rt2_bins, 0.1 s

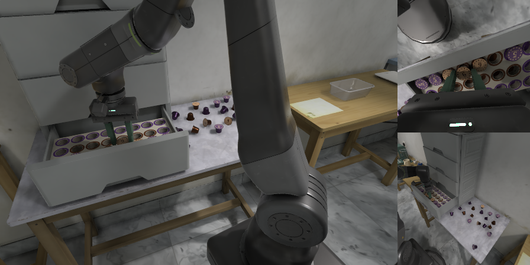R 454 243 149, 0 0 -100, 35 94 0, 37. Base. Camera -117 287 536, 74 -37 -57, -45 -89 -1

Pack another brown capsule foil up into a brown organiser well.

0 128 128 127 128 128 128 152 128 128 128
